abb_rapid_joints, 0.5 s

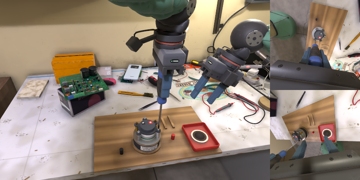R joints 121 77 -110 123 111 -72 65, 627 -363 923, 15 39 -91, -33 -84 -42, 60. L joints 134 4 -117 96 -46 69 139, 645 -208 996, 0 0 -100, 91 -41 0, 29. Torso joints 452. Camera 342 65 1261, 71 -43 -56, -52 -86 1
T_ROB_R: MoveAbsJ [120.9,77.3,-110.2,122.7,110.9,-71.9,64.8], vmax, fine, tool0;
T_ROB_R: g_MoveTo 60.0;
T_ROB_L: MoveAbsJ [133.9,3.6,-116.8,96.3,-45.8,68.6,138.9], vmax, fine, tool0;
T_ROB_L: g_MoveTo 28.8;
Set_torso [452.2];

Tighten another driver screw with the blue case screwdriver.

T_ROB_R: MoveAbsJ [120.9,77.3,-110.3,122.7,110.9,-71.9,64.8], vmax, fine, tool0;
T_ROB_L: MoveAbsJ [126.7,6.6,-109.1,96.7,-54.4,74.2,100.4], vmax, fine, tool0;
T_ROB_L: g_MoveTo 0.0;
